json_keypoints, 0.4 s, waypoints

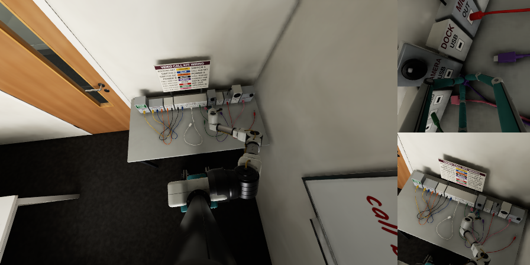R 729 -230 16, 72 -14 -68, -67 13 -73, 8, tips 0 -6 196, 12 3 199, -13 3 199. Base. Camera 33 -15 1203, 36 -4 -93, -13 -99 0
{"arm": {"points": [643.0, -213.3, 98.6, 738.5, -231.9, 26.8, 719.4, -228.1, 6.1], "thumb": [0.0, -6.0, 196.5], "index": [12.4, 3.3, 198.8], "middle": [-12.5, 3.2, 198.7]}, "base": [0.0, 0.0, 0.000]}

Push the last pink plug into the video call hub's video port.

{"arm": {"points": [635.4, -233.3, 99.5, 727.6, -252.9, 24.6, 714.2, -250.0, 10.0], "thumb": [0.0, -2.6, 195.1], "index": [-2.8, -1.8, 193.5], "middle": [2.2, -1.4, 193.6]}, "base": [-0.1, 0.1, 0.000]}
